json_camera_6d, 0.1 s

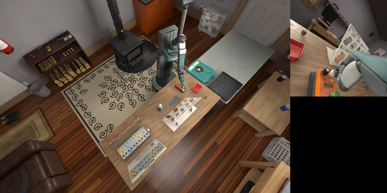R 485 -110 1639, 13 67 73, 12 72 -68, 0, tips 21 44 81, 17 47 124, 6 44 75. Base. Camera 1551, -7 -42 -90
{"arm": {"position": [0.485, -0.110, 1.639], "rotation": [0.985, -0.171, -0.012, 0.117, 0.721, -0.683], "gripper": 0.000, "thumb": [0.021, 0.044, 0.081], "index": [0.017, 0.047, 0.124], "middle": [0.006, 0.044, 0.075]}, "base": [0.000, 0.000, 0.000]}

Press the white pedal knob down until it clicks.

{"arm": {"position": [0.486, -0.105, 1.651], "rotation": [0.985, -0.171, -0.009, 0.121, 0.733, -0.670], "gripper": 0.000, "thumb": [0.021, 0.044, 0.081], "index": [0.017, 0.048, 0.125], "middle": [0.006, 0.044, 0.075]}, "base": [0.000, 0.000, 0.000]}
